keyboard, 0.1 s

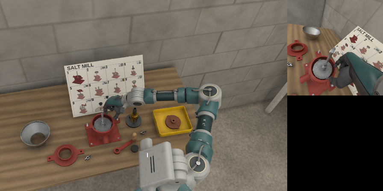R -45 1243 792, -15 98 -17, -84 -3 54, 20, tips 15 22 124, 15 71 126, 6 43 74, -10 40 65, -21 39 59. Base. Camera 2153, 8 80 60, 100 -10 0

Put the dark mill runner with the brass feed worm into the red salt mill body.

> d19 r4 w8 i1 l1 x1
